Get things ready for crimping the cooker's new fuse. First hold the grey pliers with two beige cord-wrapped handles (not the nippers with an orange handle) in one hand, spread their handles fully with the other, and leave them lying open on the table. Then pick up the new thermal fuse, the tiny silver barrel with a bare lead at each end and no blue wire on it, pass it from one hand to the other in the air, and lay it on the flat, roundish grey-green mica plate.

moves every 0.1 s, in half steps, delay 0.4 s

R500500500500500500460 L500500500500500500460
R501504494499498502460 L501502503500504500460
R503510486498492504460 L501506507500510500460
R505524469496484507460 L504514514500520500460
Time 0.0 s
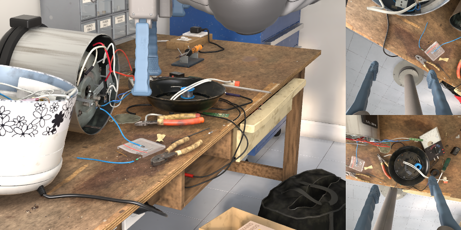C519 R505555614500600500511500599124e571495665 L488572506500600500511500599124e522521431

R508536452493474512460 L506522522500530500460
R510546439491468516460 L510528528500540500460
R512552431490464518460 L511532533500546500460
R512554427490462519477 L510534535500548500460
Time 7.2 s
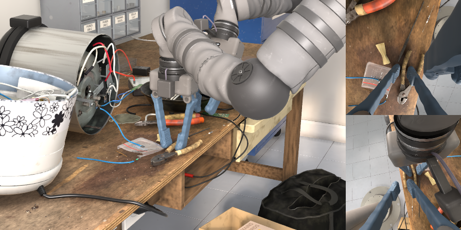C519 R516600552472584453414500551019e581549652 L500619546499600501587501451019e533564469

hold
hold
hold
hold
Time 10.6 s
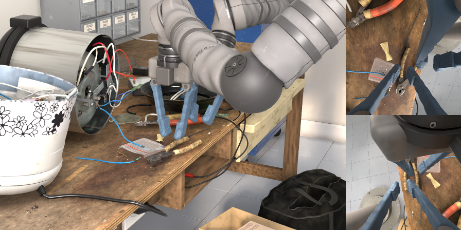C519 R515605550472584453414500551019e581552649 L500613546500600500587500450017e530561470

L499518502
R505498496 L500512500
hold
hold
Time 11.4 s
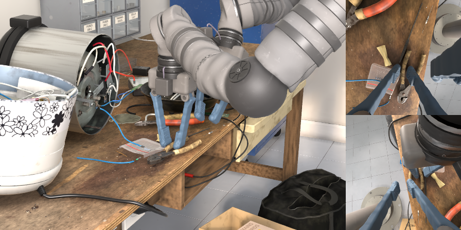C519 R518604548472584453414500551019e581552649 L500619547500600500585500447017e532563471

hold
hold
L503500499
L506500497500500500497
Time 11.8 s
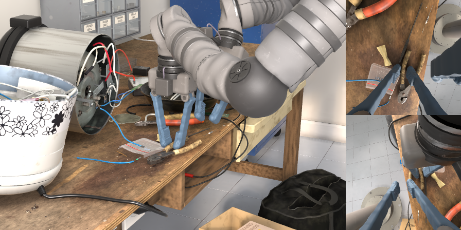C519 R518604548472584453414500551019e581552649 L500619547500600500585500447010e532563471

L514500491
L517500489
L517500489
L514500491500500500510
L510500494
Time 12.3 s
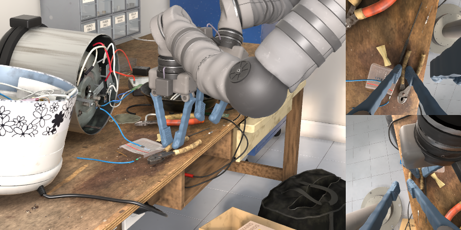C519 R518604548472584453414500551019e581552649 L500619547500600500585500447009e533563470

hold
hold
hold
hold
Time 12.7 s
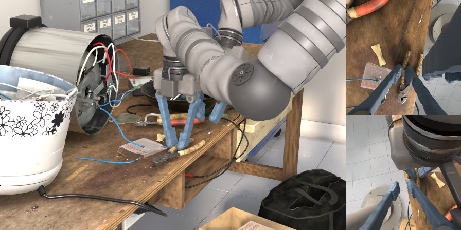C519 R518604548472584453414500551019e581552649 L503619545500600500585500447009e534564468

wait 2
L499502502
L499504502
L500506500
L500510500
hold
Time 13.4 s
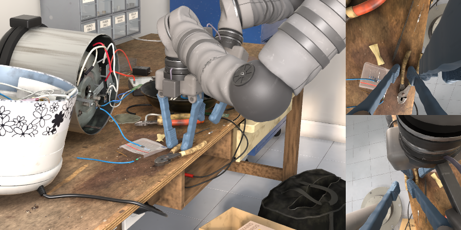C519 R518604548472584453414500551019e581552649 L503619545500600500585500447019e534564468

L500510500
L500512500500500500490
L500512500500500500490
L500510500500500500490
L500510500500500500492
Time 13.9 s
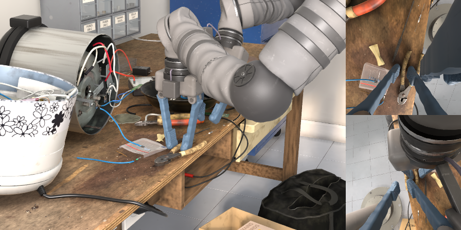C519 R518604547472584453414500551019e581552649 L503619545500600500585500447019e534564468

L500510500500500500495
L500510500500500500495
L501510498500500500495
hold
hold
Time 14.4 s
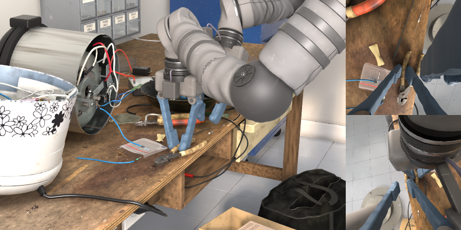C519 R518604548472584453414500551019e581552649 L503620545500600500585500447009e534564468

hold
R496504503 L501502498
R494506506 L500492500
R493510508500498500500 L500478500e496496500
R495508509 L500462500
L499460502
R498504504 L498466499
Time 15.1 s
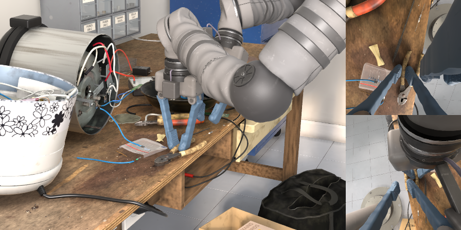C519 R518604548472584453414500551019e581552649 L503620545500600500585500447009e534564468

L500480500
hold
hold
hold
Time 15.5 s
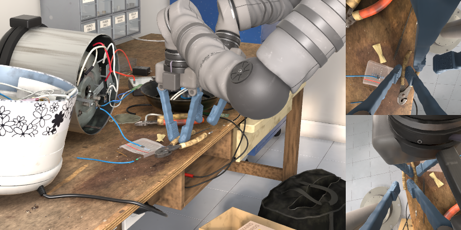C519 R517605549473584452413500550019e582552649 L503614545500600500585500447009e532562468

R499502497
R499506497
R497512494
R498518492
R497520489
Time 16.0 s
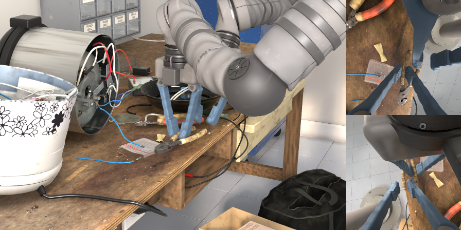C519 R517606549473584452413500550019e582552649 L503613545500600500585500447009e531561468

R497520489
R496516491
R497512494
hold
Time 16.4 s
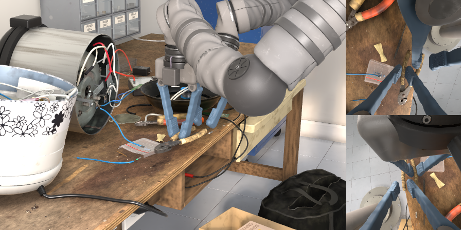C519 R516608548473584452413500550019e582553648 L503613545500600500585500447009e531561468

hold
hold
R499500502500502500489
hold
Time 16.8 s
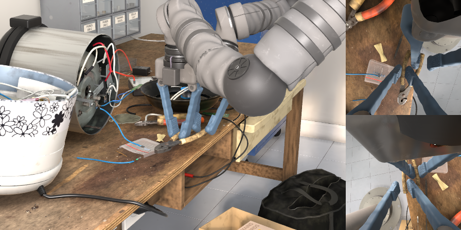C519 R516611546473584452413500550019e581554646 L503613545500600500585500447009e531561468

hold
R500500500
hold
hold
R502500496500502500500
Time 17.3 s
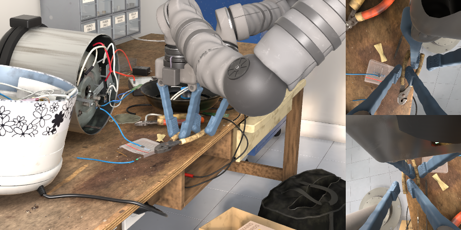C519 R516611547472584453414500551011e582555646 L503613545500600500585500447009e531561468

R506500494500506500500
R509500487500516500500
R515500481501524498500
R519500474501534498500
R521500470502538501500
R520500468500542500500
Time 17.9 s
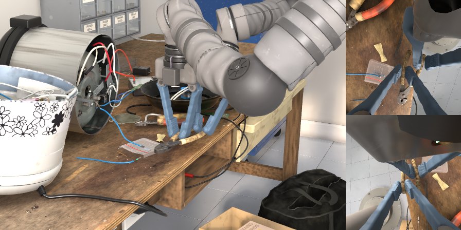C519 R516611546471584453415500552009e582556645 L503613545500600500585500447009e531561467

R519500465500542500500
R515500465500542500500
R513500464500540500500
R510500469500534500500
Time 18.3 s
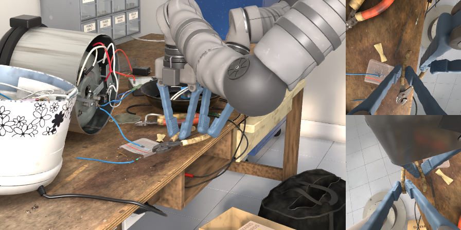C519 R519611542463584460427500568009e584562639 L503613545500600500585500447009e531561467

R506500476500526500500
R503500486502516501500
R501500494500508500500
hold
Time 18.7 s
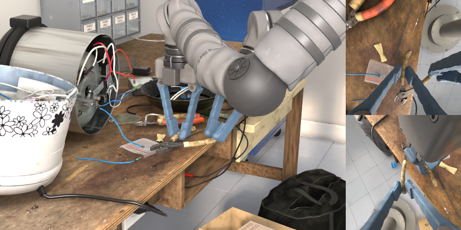C519 R522611536455584470446500584009e587570629 L503613545500600500585500447009e531561468

hold
R499504493500504500500 L496502498500502500500
R496508486500508500500 L496506495500506500500
R488514475500514500500 L492514489500514500500
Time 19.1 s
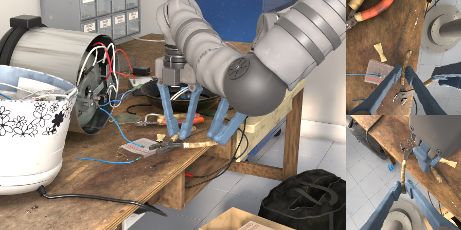C519 R522611534452584475454500589009e588572624 L503613545500600500584500446009e531561467

R482520465500520500500 L489520483500520500500
R478524461500524500500 L486524479500522500500
R478526461500524500500 L486524479499522502500
R483524468498518499500 L490522485499518502500
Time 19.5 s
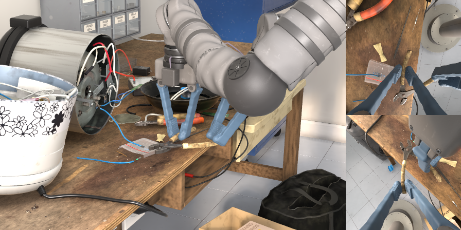C519 R521611533451584477457500590009e588573621 L503613544500600500583500444009e532562467

R489520478498512499500 L491520491499512502500
R495514488 L496514495500506500500
R499510493 L498508499
hold
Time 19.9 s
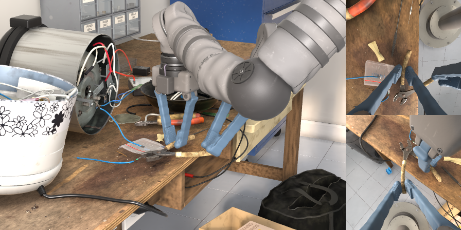C519 R518615527448584484470499595009e588576610 L501617541500600500575499433009e533563465

L499502502
hold
R502502496
hold
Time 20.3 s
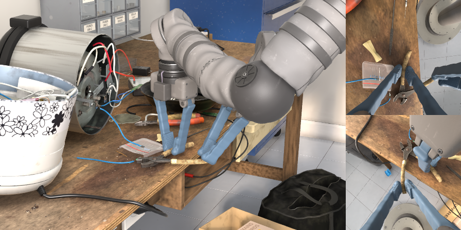C519 R516618525448584486474500597009e588576608 L500620540500600499572499430009e534563464

R502502496500498500511 L499502502502498501510
hold
hold
hold
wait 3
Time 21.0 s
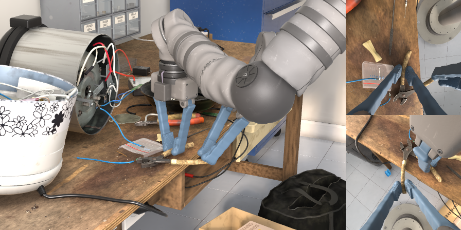C519 R516618525447584486474499597010e588576607 L500620540500600500572500430012e534563464

R500492500 L503496499
R500482504 L503486499
R502468517501498494500e490494510 L502472496501494498500e494494494
R503464536505494487493 L502462496503488499494
R507468563510488478500 L502462496504476500500
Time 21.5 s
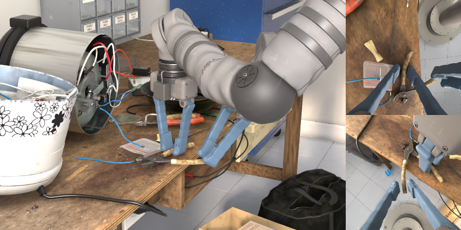C519 R517618525448584486473500596020e588576608 L500619540500600500572500431019e534563464

R512478584513482471500 L503466495506468501500
R514488601516480466500 L506472494508462502500
R513494607518478462500e472468555 L509476491510460503500
R513502610519478460500 L523482483510458503500
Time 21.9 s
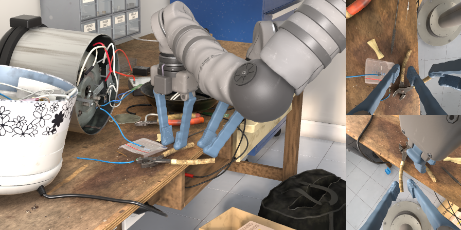C519 R517612530453587486470499595020e586575610 L500614540500600501576501435019e533562463

R513506611519478460500 L541484474510458503500
R513512610516480461500 L564490462509456500500e539508437
R513514602515482465500 L581492455509458500500
R510512583513486471500 L588496450509458500500
